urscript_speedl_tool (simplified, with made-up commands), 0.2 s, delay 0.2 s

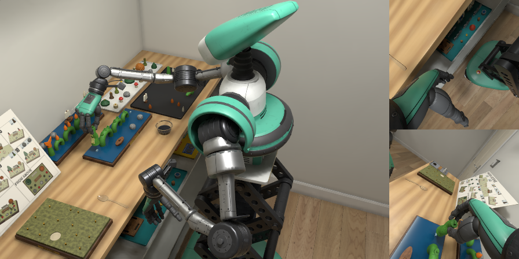R -386 895 1137, -4 99 -13, -45 -13 -88, 15, tips 15 31 124, 24 61 126, 6 61 125, -10 42 56, -22 41 51. L -79 1062 846, 54 78 -31, 60 -61 -51, 96, tips 15 12 123, 21 -106 124, 4 -106 125, -13 -107 122, -28 -104 102. Base. Camera 1035, 1 62 79, 100 -1 0

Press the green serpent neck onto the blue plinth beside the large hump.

right: speedl(in_tool([-0.001, -0.008, 0.061, 0.01, -0.02, -0.08]), a=5)
right: rq_move(253)
right: set_thumb([0.000, 0.000, 0.000])
right: set_index([0.000, 0.000, 0.000])
right: set_middle([0.000, 0.000, 0.000])
right: set_ring([0.000, 0.000, 0.000])
right: set_little([0.000, 0.000, 0.000])
left: speedl(in_tool([0.000, 0.000, 0.000, 0.00, 0.00, 0.00]), a=5)
left: rq_move(0)
left: set_thumb([0.000, 0.000, 0.000])
left: set_index([0.000, 0.000, 0.000])
left: set_middle([0.000, 0.000, 0.000])
left: set_ring([0.000, 0.000, 0.000])
left: set_little([0.000, 0.000, 0.000])
set_base([0.000, 0.000, 0.00])
